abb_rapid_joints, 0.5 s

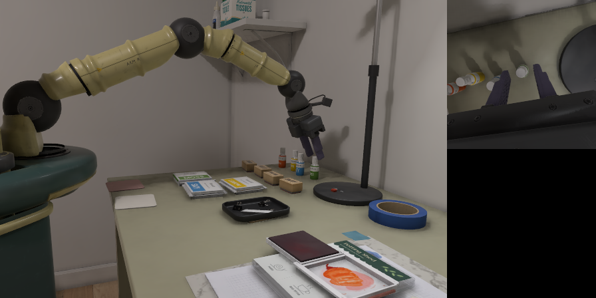R joints 43 60 -8 58 14 38 -13, 569 -536 80, 31 -28 -91, -67 -74 0, 40. Torso joints 579. Camera -500 -714 285, 90 40 -18, 41 -91 1
MoveAbsJ [43.4,59.7,-8.3,58.3,13.9,38.4,-13.1], vmax, fine, tool0;
g_MoveTo 39.8;
Set_torso [579.4];

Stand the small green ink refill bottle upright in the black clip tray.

MoveAbsJ [43.5,61.6,-8.1,57.0,14.0,37.6,-13.1], vmax, fine, tool0;
